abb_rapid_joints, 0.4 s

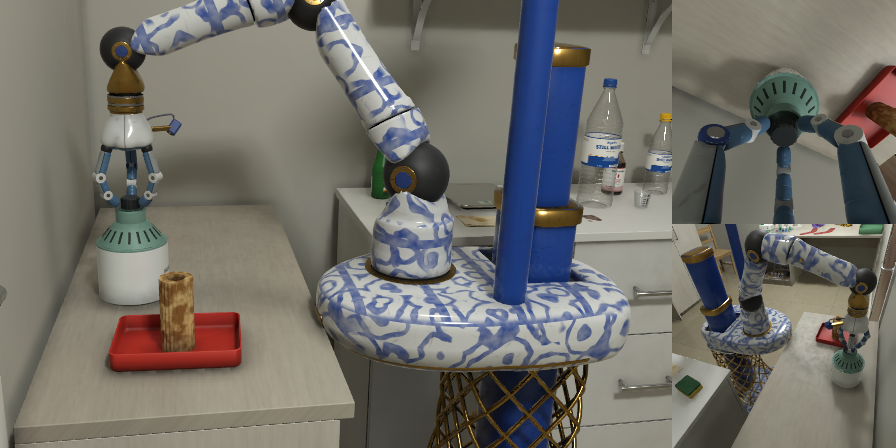R joints 40 31 37 87 -20 68 -89, 540 -123 963, 0 0 -100, 2 100 0, 37, tips 0 -27 146, 23 13 147, -24 13 146. Torso joints 465. Camera 434 1185 1310, -19 -94 -29, -98 19 3
MoveAbsJ [40.2,30.7,37.1,87.1,-19.5,68.5,-88.8], vmax, fine, tool0;
g_MoveTo 37.3;
Set_thumb [0.0,-26.8,146.5];
Set_index [22.7,13.1,146.9];
Set_middle [-23.5,13.2,146.4];
Set_torso [464.6];

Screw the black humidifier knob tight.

MoveAbsJ [39.7,30.6,36.4,87.0,-19.2,68.5,-86.3], vmax, fine, tool0;
g_MoveTo 13.5;
Set_thumb [0.0,-18.7,146.5];
Set_index [15.1,8.6,146.9];
Set_middle [-18.2,10.5,146.4];
